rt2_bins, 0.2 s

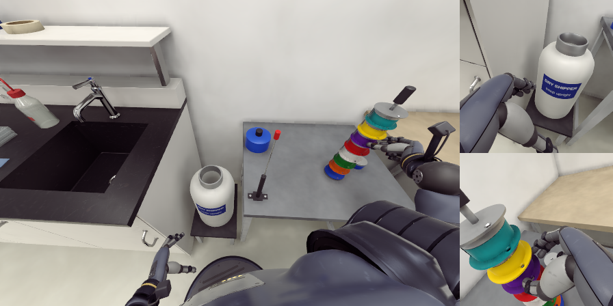R 286 -635 684, 84 -10 -53, -11 -99 0, 43, tips 15 18 124, 24 76 125, 6 76 125, -10 40 66, -21 39 59. L 262 80 432, 11 -63 -77, -98 -18 0, 96, tips 15 12 123, 21 -106 124, 4 -106 125, -13 -107 122, -28 -104 102. Base. Head -21 49. Camera 123 -28 1058, 61 -24 -75, -36 -93 0

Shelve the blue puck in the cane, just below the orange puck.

0 115 121 119 128 137 139 126 128 125 128 127 132 128 128 131 128 128 128 128 128 128 128 128 128 128 128 128 128 0 128 128 128 128 128 128 128 128 128 128 128 128 128 128 128 128 128 128 128 128
